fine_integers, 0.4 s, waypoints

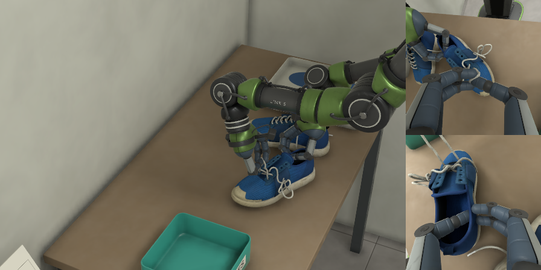R 485 18 57, 37 56 -74, 83 -55 0, 1, tips 0 -10 129, 12 6 129, -12 10 130. L 502 163 139, -29 -43 -85, -22 90 -38, 0, tips 0 4 128, 12 -3 130, -12 -4 130. Base. Camera 23 1438 1213, 37 -72 -59, -89 -45 -1
48468,1790,5661,-23374,-12559,-8997,72,0,-957,12876,1152,607,12907,-1151,1043,13000,50213,16279,13870,2190,-27286,6037,0,0,413,12841,1152,-280,12979,-1152,-403,13035,0,0,0

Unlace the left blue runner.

48246,1678,4905,-23454,-12425,-9068,0,0,754,11617,1151,-448,12285,-1152,-331,12167,50661,15832,14270,2264,-27376,6025,3631,0,2963,12962,1152,-2741,13076,-1152,-2797,13019,-4,2,-6
